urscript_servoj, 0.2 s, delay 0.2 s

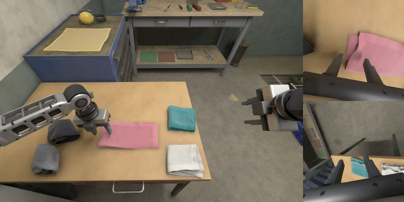R joints 83 89 -97 139 54 -63 -32, 376 -312 997, 50 0 -87, -86 -2 -50, 50. L joints 40 47 -60 106 60 -85 -129, 391 204 846, 0 -7 -100, 2 -100 7, 53. Torso joints 477. Base. Head 0 49. Camera 118 0 1348, 66 0 -75, 0 -100 0
servoj([1.4510, 1.5476, -1.6878, 2.4185, 0.9414, -1.1074, -0.5610]) # right
rq_move(139) # right
servoj([0.6921, 0.8278, -1.0513, 1.8500, 1.0387, -1.4900, -2.2507]) # left
rq_move(132) # left
set_torso([0.477])
set_base([0.000, 0.000, 0.0000])
set_head([-0.0008, 0.8513])

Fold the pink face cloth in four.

servoj([1.4509, 1.5466, -1.6879, 2.4181, 0.9420, -1.1083, -0.5600]) # right
servoj([0.6567, 0.7973, -1.0749, 1.7836, 1.0001, -1.4232, -2.2750]) # left
set_head([-0.0035, 0.8532])
